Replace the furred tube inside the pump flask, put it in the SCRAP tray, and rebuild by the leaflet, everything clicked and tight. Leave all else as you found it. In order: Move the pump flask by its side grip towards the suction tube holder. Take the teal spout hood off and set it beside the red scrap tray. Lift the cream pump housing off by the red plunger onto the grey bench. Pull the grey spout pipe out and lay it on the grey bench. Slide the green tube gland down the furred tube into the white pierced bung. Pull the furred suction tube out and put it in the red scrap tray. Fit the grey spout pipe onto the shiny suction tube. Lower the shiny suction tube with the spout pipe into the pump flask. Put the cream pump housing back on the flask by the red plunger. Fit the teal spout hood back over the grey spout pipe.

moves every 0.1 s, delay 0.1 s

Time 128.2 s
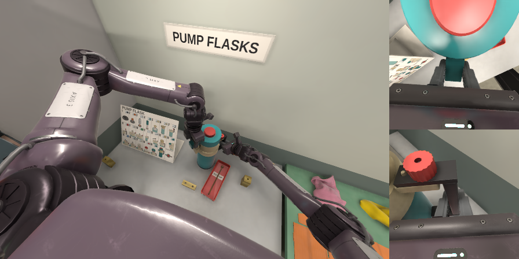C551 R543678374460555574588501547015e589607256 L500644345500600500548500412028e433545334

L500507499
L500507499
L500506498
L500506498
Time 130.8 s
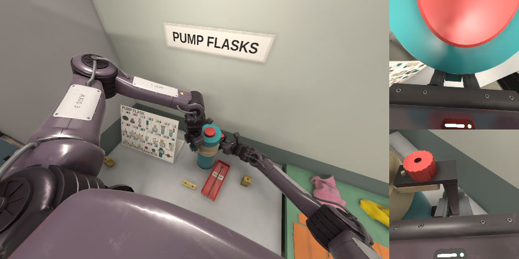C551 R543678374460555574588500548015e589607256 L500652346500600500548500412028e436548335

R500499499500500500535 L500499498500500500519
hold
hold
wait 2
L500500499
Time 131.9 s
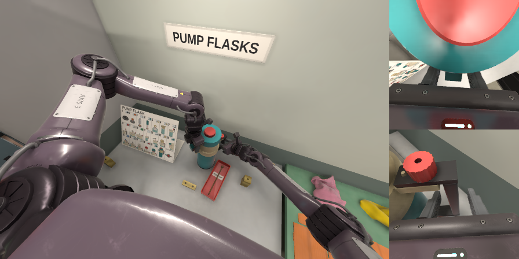C551 R543678374460555573588500548050e589607256 L500653346500600500548500412047e436548335

R507491485500499500500 L499483498
R511485477 L498471497
R514480473 L497463496
R515478471 L494459495
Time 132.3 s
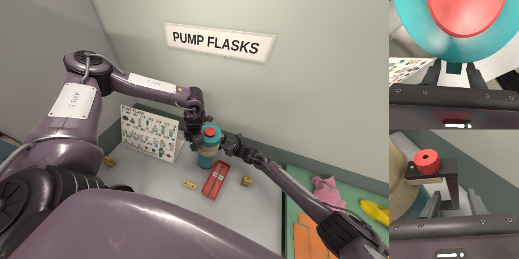C551 R546675368460555573588500548050e595607250 L499646345500600500548500412047e433545334

R514479472 L492461494e491476492
R511483478 L493470495e497477493
R508488485 L495481497e498485495
R504494492 L497491498e500494498
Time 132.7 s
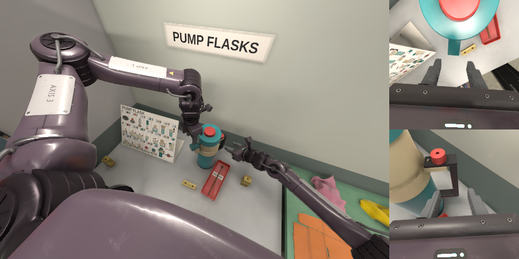C551 R552666358460555573588500548050e606603239 L497629344500600500548500412047e428535331

hold
hold
hold
hold
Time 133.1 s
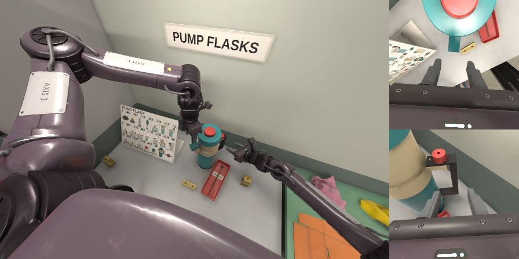C551 R553665356459555573588500548050e607602237 L496627343500600500548500412047e427533330

hold
hold
hold
hold
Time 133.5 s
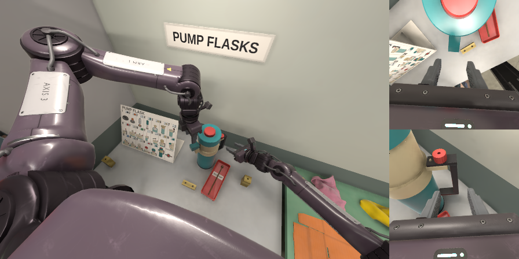C551 R553665356459555573588500548050e607602237 L496627343500600500548500412047e427533330

hold
hold
hold
hold
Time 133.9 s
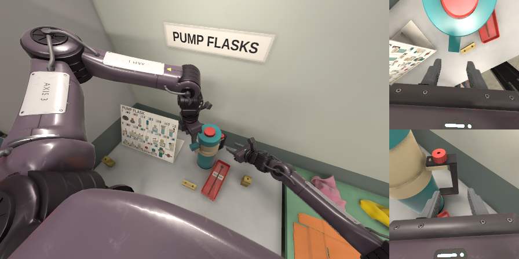C551 R553665356459555573588500548050e607602237 L496627343500600500548500412047e427533330

R500499499
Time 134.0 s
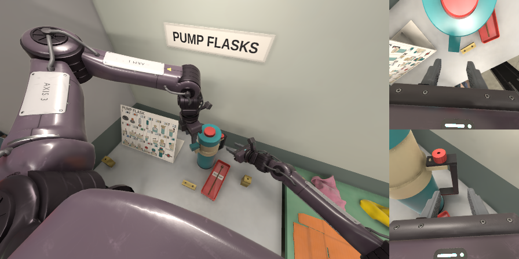C551 R553665356459555573588500548050e607602237 L496627343500600500548500412047e428533330

done
